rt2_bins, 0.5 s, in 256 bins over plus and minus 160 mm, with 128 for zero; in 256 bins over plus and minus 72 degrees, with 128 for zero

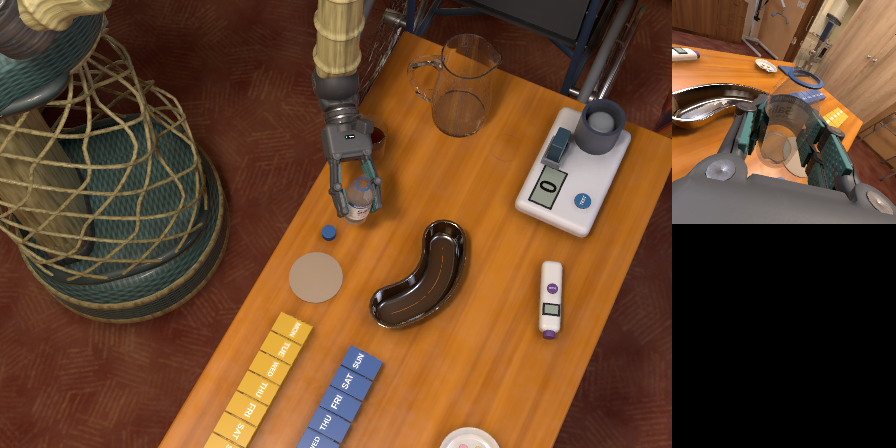R 523 -528 893, -12 -94 -31, -98 7 17, 48. Camera 325 -1213 2389, 9 40 -91, 95 -30 -4

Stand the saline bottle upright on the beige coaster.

0 66 92 97 129 113 107 166
